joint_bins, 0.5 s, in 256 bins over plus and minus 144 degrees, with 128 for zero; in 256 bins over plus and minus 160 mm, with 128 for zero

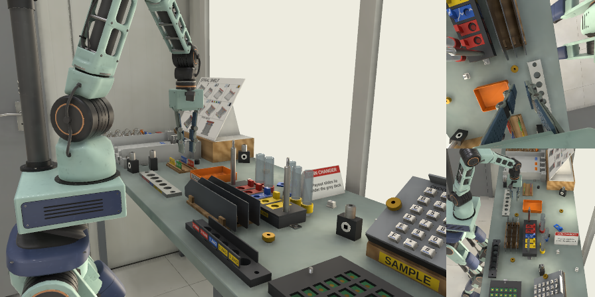R joints 38 18 74 125 -21 52 -46, 345 171 149, 0 1 -100, -100 -8 0, 24. Torso joints 355. Base. Camera -27 -887 383, 42 88 -21, 90 -43 0

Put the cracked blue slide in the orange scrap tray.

143 128 131 120 130 137 113 45 128 128 128 128
